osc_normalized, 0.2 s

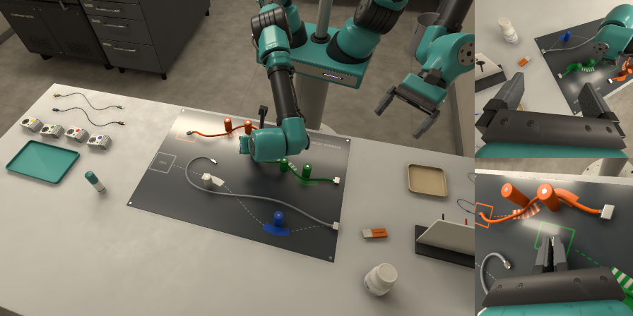R 698 16 34, -44 -49 -75, -58 80 -18, 5. L 621 383 229, 73 -31 -60, -39 -92 -1, 94. Camera 1235 320 801, -49 -33 -80, -47 88 -8

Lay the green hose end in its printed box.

[0.000, 0.006, -0.032, 0.026, -0.008, -0.079, 1.00, 0.000, 0.000, 0.000, 0.000, 0.000, 0.000, -1.00]
